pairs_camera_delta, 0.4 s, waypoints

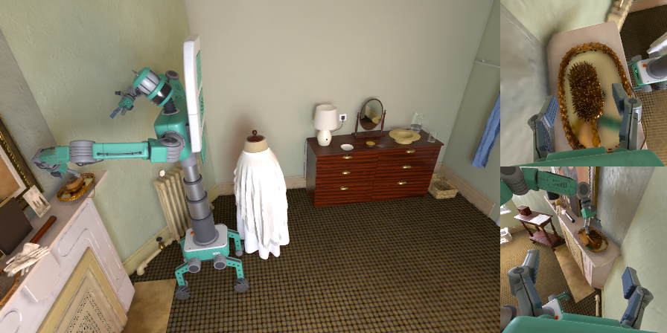R -828 -313 1697, -33 83 -45, -80 1 60, 116. L -1022 56 1550, 2 45 89, 99 -11 4, 85. Base. Camera 1236, -8 -86 -51

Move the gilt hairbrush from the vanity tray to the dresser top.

R: position x=+0 y=+0 z=+0 rotation rx=+0.1 ry=+0.0 rz=+0.1 | L: position x=+5 y=+44 z=+38 rotation rx=-0.4 ry=+0.4 rz=+0.3 grip=-5
